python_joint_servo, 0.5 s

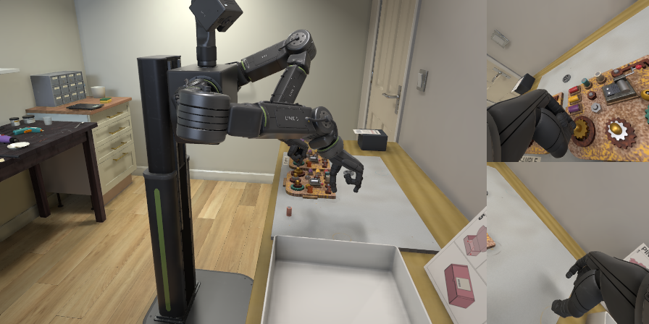R joints 113 75 -121 124 62 -52 50, 483 -277 949, 0 1 -100, 98 18 0, 27, tips 13 12 105, 13 67 105, 6 36 63, -8 34 55, -18 32 50. L joints 119 2 -134 135 66 -75 161, 364 63 884, 0 0 -100, -89 -47 0, 0, tips 18 -37 67, 15 -38 104, 5 -36 63, -8 -34 55, -18 -32 50. Torso joints 693. Base. Camera 348 -1101 1314, -15 93 -35, 99 16 0
right.servo_j([1.967, 1.301, -2.107, 2.163, 1.088, -0.902, 0.869])
right.gripper.move(0.027)
right.move_thumb(0.013, 0.012, 0.105)
right.move_index(0.013, 0.067, 0.105)
right.move_middle(0.006, 0.036, 0.063)
right.move_ring(-0.008, 0.034, 0.055)
right.move_little(-0.018, 0.032, 0.050)
left.servo_j([2.077, 0.040, -2.333, 2.349, 1.158, -1.306, 2.808])
left.gripper.move(0.000)
left.move_thumb(0.018, -0.037, 0.067)
left.move_index(0.015, -0.038, 0.104)
left.move_middle(0.005, -0.036, 0.063)
left.move_ring(-0.008, -0.034, 0.055)
left.move_little(-0.018, -0.032, 0.050)
torso.move(0.693)
base.move(0.000, 0.000, 0.000)

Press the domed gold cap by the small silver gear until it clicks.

right.servo_j([1.968, 1.299, -2.107, 2.163, 1.089, -0.904, 0.869])
right.gripper.move(0.028)
right.move_thumb(0.013, 0.011, 0.104)
right.move_index(0.013, 0.066, 0.105)
right.move_little(-0.017, 0.032, 0.050)
left.servo_j([2.028, -0.058, -2.188, 2.240, 1.276, -1.389, 2.778])
left.move_thumb(0.018, -0.037, 0.068)
left.move_index(0.014, -0.040, 0.105)
left.move_ring(-0.009, -0.034, 0.055)
